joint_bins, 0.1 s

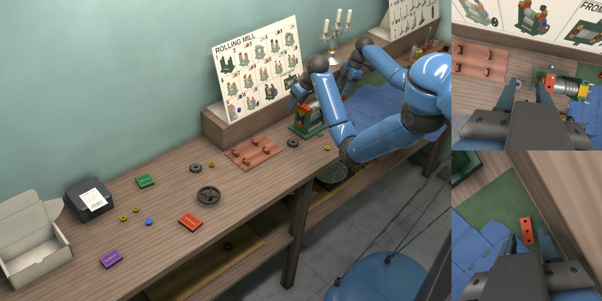R joints 13 39 60 17 -96 -80, 665 -284 51, 11 28 -95, 93 -36 0, 46. L joints -15 28 103 -4 -110 13, 609 89 178, 36 -2 -93, -1 -100 2, 42. Torso joints 696. Base. Camera -321 1221 1224, 57 -48 -67, -64 -77 1

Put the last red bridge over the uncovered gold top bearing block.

128 128 123 128 133 126 124 128 128 128 128 128 128 114 128 128 128 128
